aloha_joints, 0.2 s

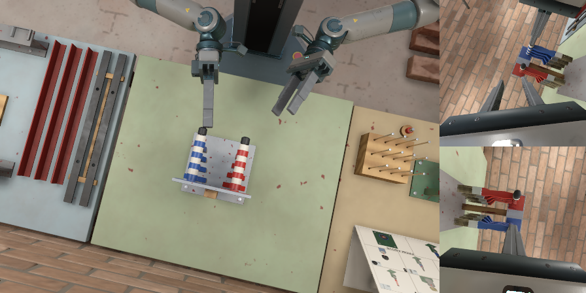R joints -3 32 -61 137 -68 -59 -19, 445 -86 245, 98 19 1, -1 0 100, 0. L joints -20 37 -53 135 -98 -42 34, 371 95 254, 93 -33 18, 0 -50 -87, 50. Torso joints 845. Base. Camera 593 -16 1166, -10 -3 -99, -21 98 -1
[-0.341, 0.649, -0.930, 2.355, -1.704, -0.737, 0.595, 0.39, -0.059, 0.561, -1.068, 2.385, -1.194, -1.027, -0.325, 0.00, 0.845, 0.000, 0.000, 0.000]

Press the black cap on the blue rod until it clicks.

[-0.341, 0.649, -0.931, 2.355, -1.704, -0.737, 0.595, 0.39, -0.071, 0.561, -1.073, 2.390, -1.206, -1.028, -0.326, 0.26, 0.845, 0.000, 0.000, 0.000]
